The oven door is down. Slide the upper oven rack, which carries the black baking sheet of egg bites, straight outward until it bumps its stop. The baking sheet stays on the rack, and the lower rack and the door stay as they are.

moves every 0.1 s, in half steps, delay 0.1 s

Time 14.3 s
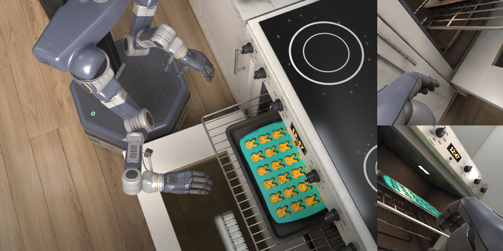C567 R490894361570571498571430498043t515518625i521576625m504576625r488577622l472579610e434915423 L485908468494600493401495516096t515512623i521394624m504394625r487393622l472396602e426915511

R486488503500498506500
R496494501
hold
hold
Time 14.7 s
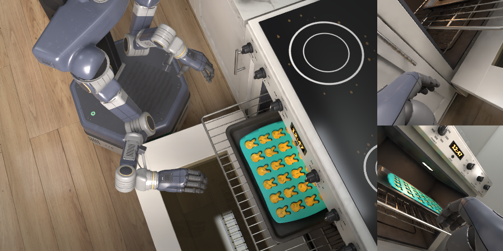C567 R487892361567574499574433499050t515514625i521579625m504580625r488580622l472582610e434914421 L485908468494600493401495516096t515512623i521394624m504394625r487393622l472396602e426915511

hold
hold
hold
R500496503
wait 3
R500498500
hold
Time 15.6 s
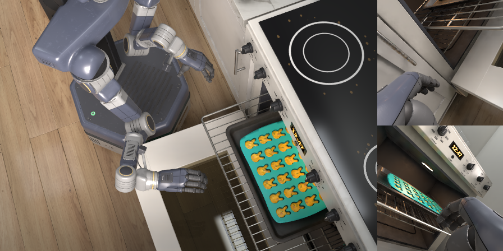C567 R487892362567574499574433499050t515514625i521579625m504580625r488580622l472582610e434914421 L485908468494600493401495516096t515512623i521394624m504394625r487393622l472396602e426915511

hold
hold
hold
hold
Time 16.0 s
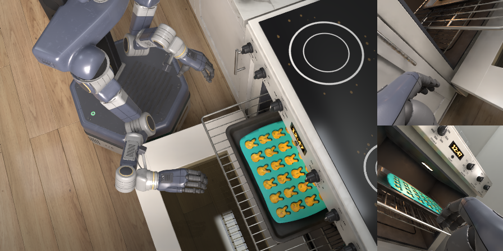C567 R487892361567574499574433499050t515514625i521579625m504580625r488580622l472582610e434914421 L485908468494600493401495516096t515512623i521394624m504394625r487393622l472396602e426915511

hold
hold
hold
hold
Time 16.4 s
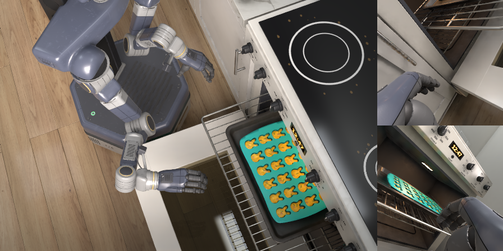C567 R487892361567574499574433499050t515514625i521579625m504580625r488580622l472582610e434914421 L485908468494600493401495516096t515512623i521394624m504394625r487393622l472396602e426915511

done
